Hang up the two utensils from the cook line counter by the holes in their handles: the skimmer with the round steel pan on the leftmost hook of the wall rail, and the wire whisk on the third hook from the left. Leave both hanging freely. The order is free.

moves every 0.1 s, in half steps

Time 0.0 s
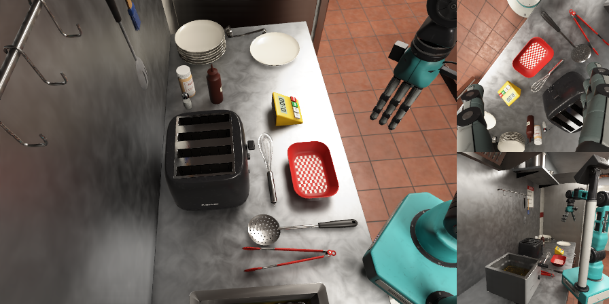C558 R579626355500600500433500425106t500436622i519562623m500562623r481562623

hold
R499510497500498500500t500503500i500496500m500496500r500496500
R495524491500494500500t500507500i500493500m500493500r500493500
R492540485498490499500t500510500i500490500m500490500r500490500
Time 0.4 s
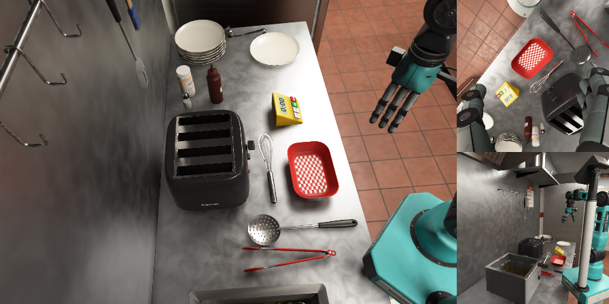C558 R578628354500600500435500424104t500439622i519558624m500558624r481558624

R488554479498488499500t500511499i500490499m500490499r500490499
R486570473498484499500t500509499i500490499m500490499r500490499
R484584468500480500500t500508500i500489500m500489500r500489500
R481594466500478500500t500506500i500489500m500489500r500489500
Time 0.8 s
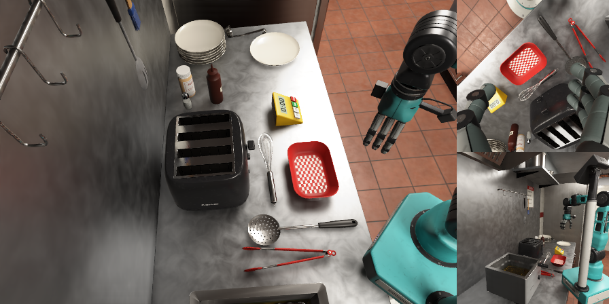C558 R575645348501600500446500416078t500451622i519544623m500544623r481544623

R481598465500476500500t500506500i500488500m500488500r500488500
R482600463499476502500t500507500i500488500m500488500r500488500
R484598464499476502500t500508499i500488500m500488500r500488500
R483600465499476502500t500509499i500488500m500488500r500488500
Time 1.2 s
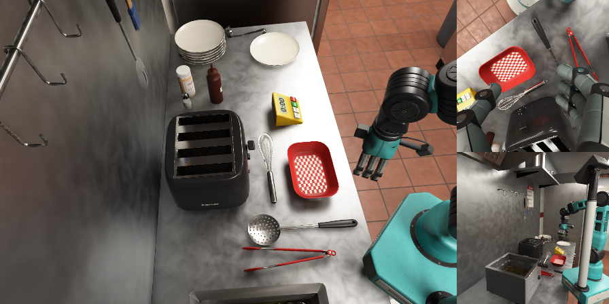C558 R571663341500600500459500409061t500457622i519532623m500532623r481532623

R482600467499476502500t500510500i500495500m500495500r500495500
R482602469499476502500t500510500i500495500m500495500r500495500
R482604474499476502500t500510500i500497500m500497500r500497500
R483604476499476502500t500511500
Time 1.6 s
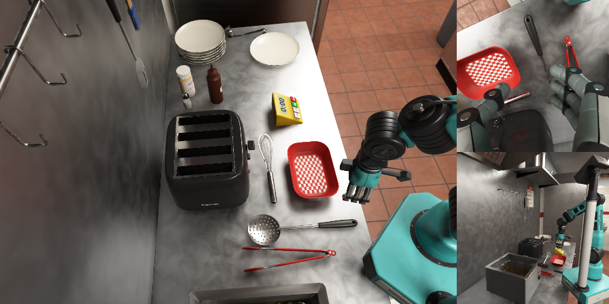C558 R567688334500600499478499402042t500468622i519525623m500525623r481525623

R483604481500476500500t500504500i500497500m500497500r500497500
R482604487500478500500t500512498i500493499m500493499r500493499
R482604491500478500500t500502500i500499500m500499500r500499500
R485602495500480500500t500504500i500499500m500499500r500499500
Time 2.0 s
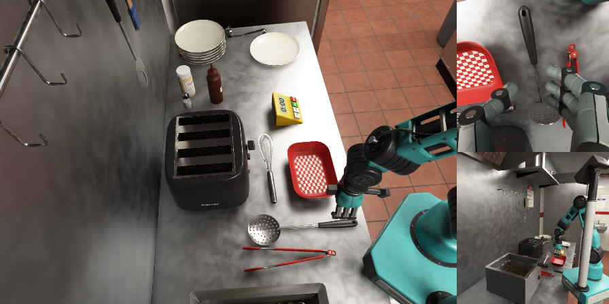C558 R564708332501600499493499400030t500476621i519520623m500520623r481520623

R487596496500482500500t500499500i500503500m500503500r500503500
R489582499502484501500
R493568501501488503500i500502500m500502500r500502500
R495552502501492503500
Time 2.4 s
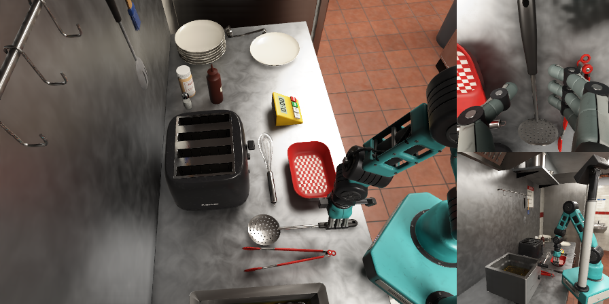C558 R561727331500600500505500400033t500475621i519523623m500523623r481523623

R495538502500494500500
R497520501500496500500
R500508500
hold
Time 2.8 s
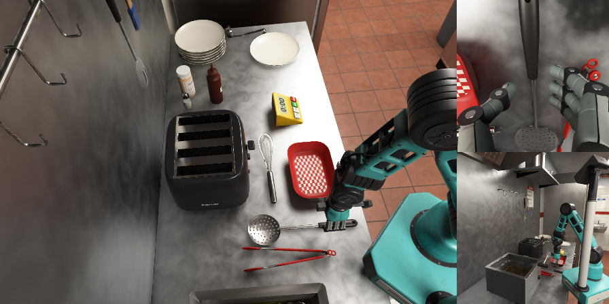C558 R561731332500600500508500400033t500475621i519523623m500523623r481523623

R500500500
hold
R500504500
R502512501500502500500
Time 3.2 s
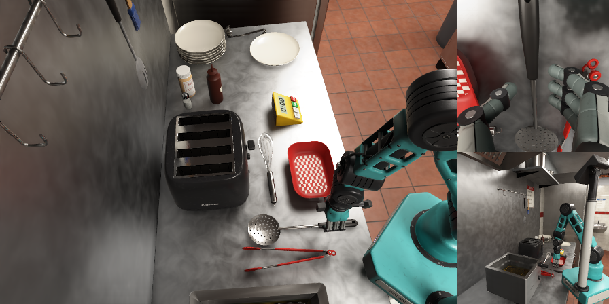C558 R561732332500600500507500400034t500475621i519523623m500523623r481523623

R503522499
R504528500500502500500
R504534500500502500500
R502538501500504500500
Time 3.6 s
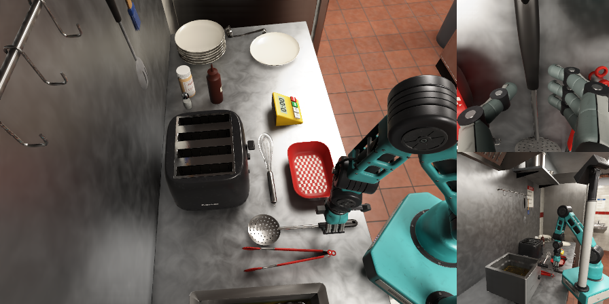C558 R561738332500600500506500400034t500475621i519523623m500523623r481523623

R500538500
R500532500
R500522500
R500512500
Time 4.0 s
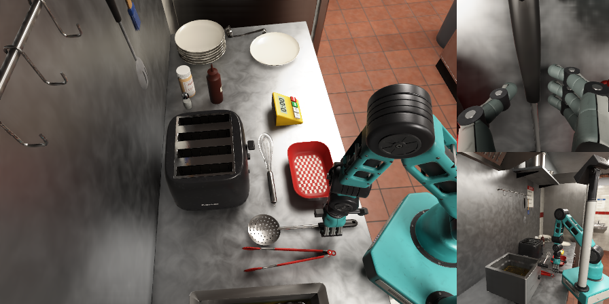C558 R561744332500600500505500400034t500475621i519523623m500523623r481523623

R500508500
R500506500
R500506500
hold
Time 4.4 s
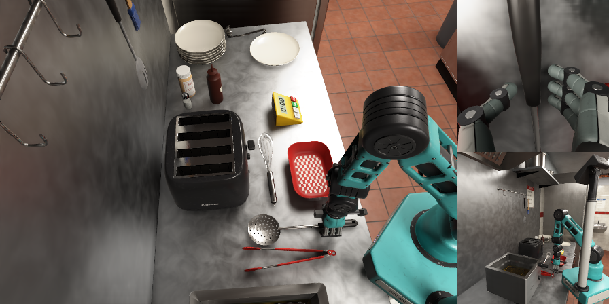C558 R561745332500600500505500400034t500475621i519523623m500523623r481523623

R500502500
hold
hold
hold
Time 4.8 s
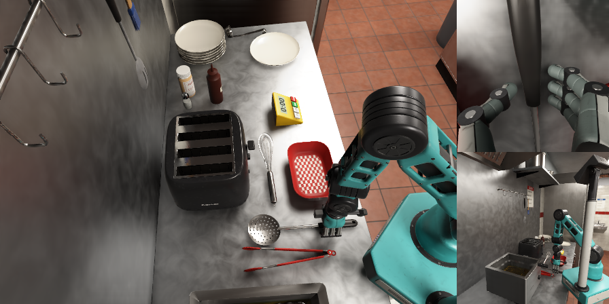C558 R561745332500600500505500400034t500475621i519523623m500523623r481523623

R500502500
R500504500
R500500500
hold
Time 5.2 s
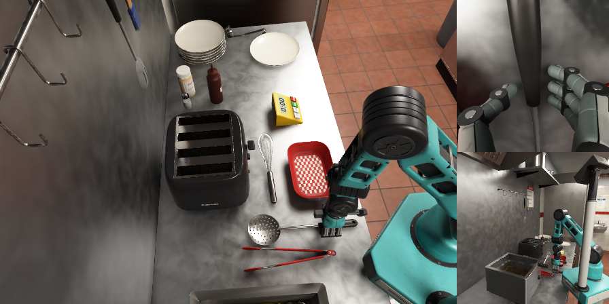C558 R561745332500600500505500400034t500475621i519523623m500523623r481523623

hold
hold
hold
hold
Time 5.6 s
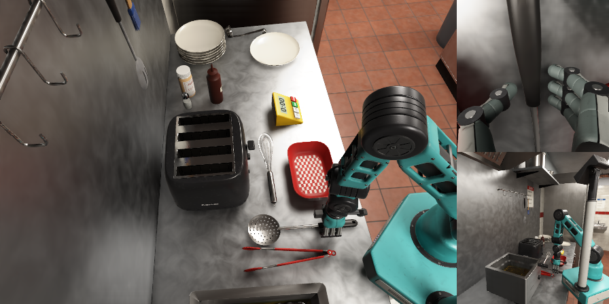C558 R561745332500600500505500400034t500475621i519523623m500523623r481523623

R500502500
hold
hold
Rt500503500i500497500m500497500r500497500
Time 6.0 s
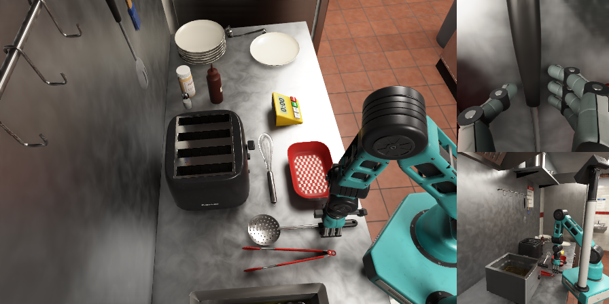C558 R561745332500600500505500400034t500475621i519523623m500523623r481523623

Rt500504500i500496500m500496500r500496500
Ri500495500
Rt500504500i500496500m500496500r500496500
Rt500504500i500496500m500496500r500496500
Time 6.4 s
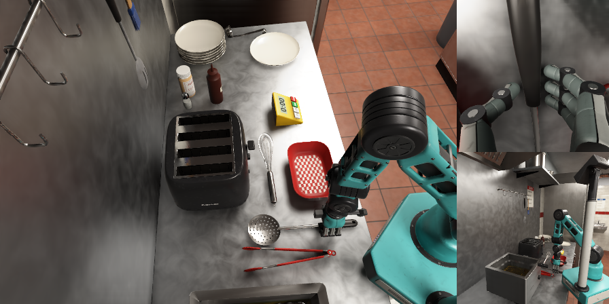C558 R561745332500600500505500400026t500478621i519518623m500519623r481519623

Ri500496500m500496500r500496500
Rt500504500i500496500m500496500r500496500
Ri500496500m500496500r500496500
Rt500504500i500496500m500496500r500496500
